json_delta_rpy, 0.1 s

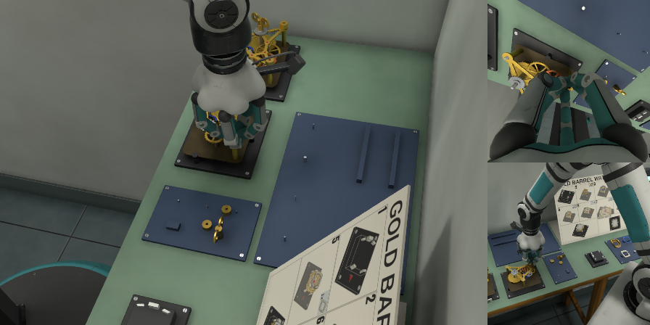R 537 -53 77, 1 0 -100, -86 -50 -1, 9, tips 0 -10 144, 8 -7 143, 12 5 145, -13 6 145, -8 -8 144. Base. Camera 421 -609 711, 14 61 -78, 95 -30 -6

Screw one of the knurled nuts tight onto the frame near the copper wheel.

{"arm": {"middle": {"middle_x": 1.4, "middle_y": -0.4, "middle_z": 0.1}, "little": {"little_x": -1.1, "little_y": 0.2, "little_z": 0.3}}}
